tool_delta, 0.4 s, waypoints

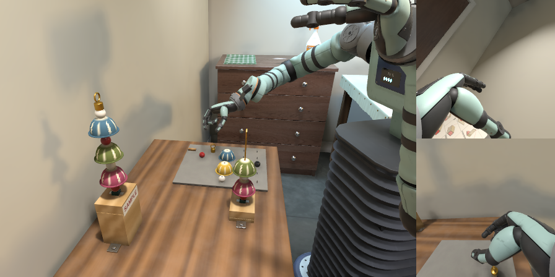R 7 376 824, -31 63 -71, -91 0 41, 16, tips 13 20 104, 13 59 105, 5 37 62. L 98 8 307, -98 -1 20, 19 34 92, 81, tips 13 10 103, 18 -89 104, 3 -90 105. Base. Camera 483, -1 45 89, 100 1 0

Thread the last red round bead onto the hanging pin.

R456525522500499499501t500500500i499501500m499500500 L500500500t500500500m500500500 B500500500
